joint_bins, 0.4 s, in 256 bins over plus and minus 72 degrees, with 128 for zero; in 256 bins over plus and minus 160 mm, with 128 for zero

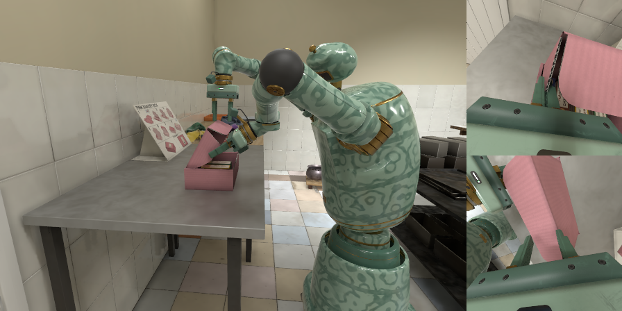R joints 144 7 -103 71 -90 110 -56, 559 0 1030, 3 7 -100, 99 -14 2, 47. L joints 144 32 -122 136 -164 94 89, 569 138 926, 85 4 -53, 6 -100 2, 2. Torso joints 147. Base. Camera 405 957 1131, 11 -96 -25, -99 -12 0

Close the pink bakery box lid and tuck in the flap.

124 120 124 118 127 130 112 108 128 128 128 128 128 128 128 0 128 128 128 128
